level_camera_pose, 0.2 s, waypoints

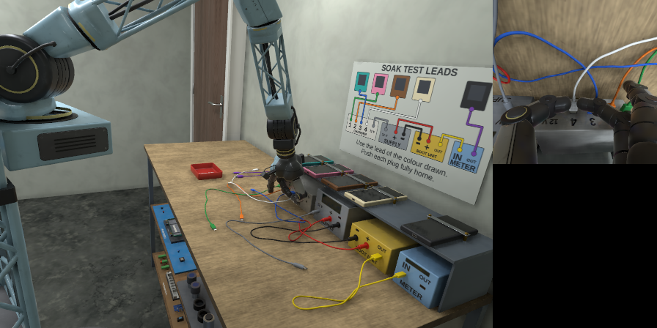R 190 448 995, 24 95 20, -46 -7 88, 8, tips 0 -18 158, 30 94 176, 0 13 161, -30 105 172. Base. Camera 489, 2 32 95, 100 -7 0
R548612499524595520454493588008t500500500i500500500m500500500r500500500 B500500500

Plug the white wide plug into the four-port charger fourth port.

R549612499523595520454492588000t500513492m500480488r500503498
